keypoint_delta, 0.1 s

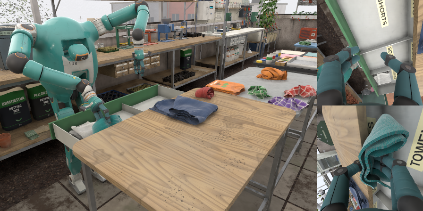R -257 513 993, 58 64 -51, -47 77 43, 7, tips 0 -12 144, 12 12 145, -12 11 144. L -122 375 1403, 1 100 0, 45 0 -89, 49, tips 0 34 146, 12 -33 147, -12 -32 147. Base. Camera 1317, 0 39 92, 100 1 0

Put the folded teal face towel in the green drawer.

R498514499497503501503493494t500521488i500485493m500487494 L500500500502500496498500504t500500500i500500500m500500500 B500500500
